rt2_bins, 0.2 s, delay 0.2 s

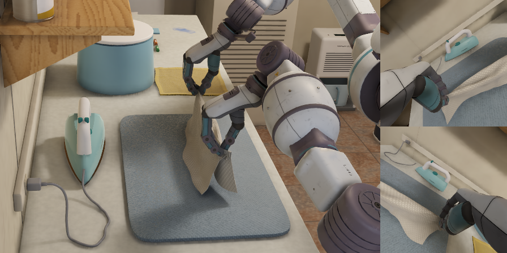R 630 -285 138, 0 0 -100, 100 -2 0, 0, tips 24 54 151, 30 75 152, 5 61 154. L 638 54 139, 1 0 -100, -100 2 -1, 0, tips 22 -45 151, 30 -64 153, 6 -58 153. Camera 938 1306 851, -16 -87 -46, -99 15 6

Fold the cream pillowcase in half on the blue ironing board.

0 128 128 134 128 128 128 255 128 128 128 128 126 128 128 128 128 127 128 134 128 128 128 255 128 128 128 128 128 128 128 128 128
